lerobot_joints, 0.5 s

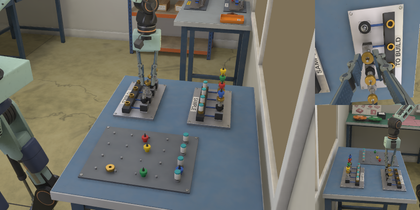R joints -26 43 17 90 -15 49 -58, 468 332 100, 0 0 -100, -96 -27 -1, 25. Torso joints 398. Base. Camera 863 -750 673, -27 82 -51, 95 31 0
{"j1.pos": -25.7, "j2.pos": 42.6, "j3.pos": 16.5, "j4.pos": 90.1, "j5.pos": -14.8, "j6.pos": 49.1, "j7.pos": -57.9, "grip.pos": 18, "t1.pos": 398.2, "forward.pos": 0.0, "left.pos": 0.0, "turn_left.pos": 0.0}

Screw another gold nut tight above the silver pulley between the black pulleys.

{"j1.pos": -37.0, "j2.pos": 41.3, "j3.pos": 0.6, "j4.pos": 90.4, "j5.pos": -0.8, "j6.pos": 47.8, "j7.pos": -4.8, "grip.pos": 11, "t1.pos": 397.8, "forward.pos": -0.2, "left.pos": 0.0, "turn_left.pos": 0.0}
